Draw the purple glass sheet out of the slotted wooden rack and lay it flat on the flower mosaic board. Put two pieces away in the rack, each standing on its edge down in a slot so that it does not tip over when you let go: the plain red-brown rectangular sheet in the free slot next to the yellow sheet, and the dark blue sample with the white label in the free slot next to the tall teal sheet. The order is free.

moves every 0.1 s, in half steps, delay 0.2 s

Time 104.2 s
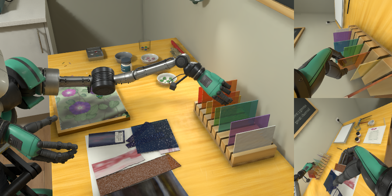C535 R441634403572530562557525422096t515488623i521606624m504606625r487607622l472604602e358662332 L572669491575563522472500596014t515468624i524439625m506439625r490461564l479461559e452660511

hold
L496496501t500504500i500496500m500496500
L494492500t500507500i500493500m500493500
L486482496m500493500
L477470493
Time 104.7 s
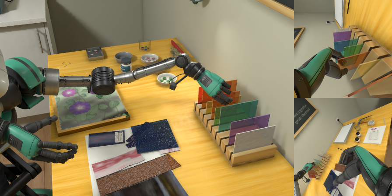C535 R441634403572530562557525422096t515488623i521606624m504606625r487607622l472604602e358662332 L572669491575563522472500596018t515470624i524437625m506437625r490460566l479461559e452660511

L470462493
L468456492
L467446490501500502500
L466442486
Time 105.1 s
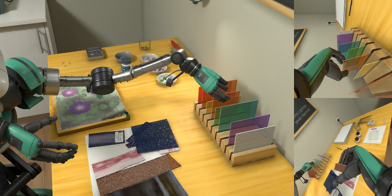C535 R441634403572530562557525422096t515488623i521606624m504606625r487607622l472604602e358662332 L567662489575563522472501596028t515475624i524432625m506431625r490460566l479461559e450662515

L470452472501500497500
L478472453501500496500
L490502425502500493500
L499524403503500491500
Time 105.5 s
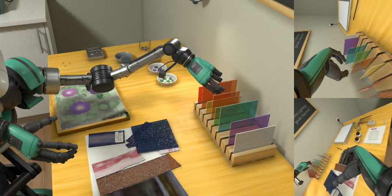C535 R441634403572530562557525422096t515488623i521606624m504606625r487607622l472604602e358662332 L561652486575562522472500596028t515475624i524432625m506431625r490460566l479461559e450661517

L502538392504500488500
L502538392504500488500
L502536398503500489500
L501532409503500491500
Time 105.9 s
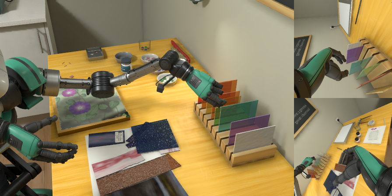C535 R441635402572530562557525422096t515488623i521606624m504606625r487607622l472604602e358662332 L560656467579557524472500596028t515475624i524432625m506431625r490460566l479461559e451665510

L501522439502500493500
L500510468
hold
hold
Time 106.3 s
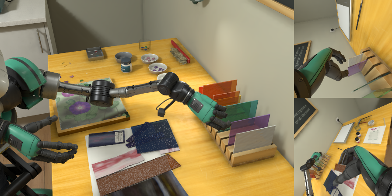C535 R441635402572530562557525422096t515488623i521606624m504606625r487607622l472604602e358662332 L561663447583551525471499596028t515475624i524432625m506431625r490460566l479461559e452669500

hold
hold
L503500501
L508502504
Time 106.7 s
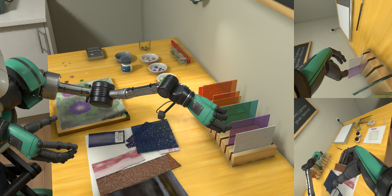C535 R441634403572530562557525422096t515488623i521606624m504606625r487607622l472604602e358662332 L561663446583550525471500596028t515475624i524432625m506431625r490460566l479461559e452669500

L517508507
L527514512
L532518515
L532518513
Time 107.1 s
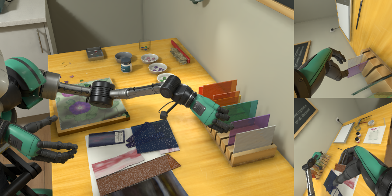C535 R441634403572530562557525422096t515488623i521606624m504606625r487607622l472604602e358662332 L563664448583550525471500596028t515475624i524432625m506431625r490460566l479461559e452669499

L531516511
L528514508
L525514506
L521514508
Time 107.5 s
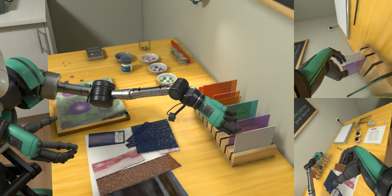C535 R441634403572530562557525422096t515488623i521606624m504606625r487607622l472604602e358662332 L571668450583551525471500596028t515475624i524432625m506431625r490460566l479461559e453666496

L515508506
L508502504
hold
hold
